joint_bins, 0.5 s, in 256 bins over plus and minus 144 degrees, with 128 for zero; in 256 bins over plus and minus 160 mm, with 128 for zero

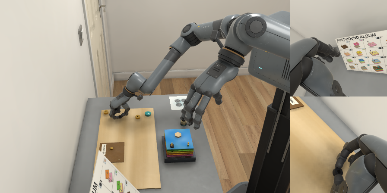R joints -3 70 -33 80 34 -24 57, 480 -587 870, 0 1 -100, 91 -42 -1, 4, tips 17 30 107, 25 58 109, 6 44 68, -13 40 59. L joints 98 57 -64 86 -102 85 -129, 603 60 1367, 0 0 -100, -100 0 0, 96, tips 17 13 122, 29 -106 123, 6 -107 125, -18 -107 121. Torso joints 817. Base. Camera 1103 477 1858, -49 -66 -58, -79 61 -3

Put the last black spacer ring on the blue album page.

123 135 132 137 130 126 131 0 128 128 128 128 128 128 128 128 126 128 129 128 128 128 128 128 128 128 128 255 128 128 128 128 128 128 128 128 128 128 128 128 128 128 128 128
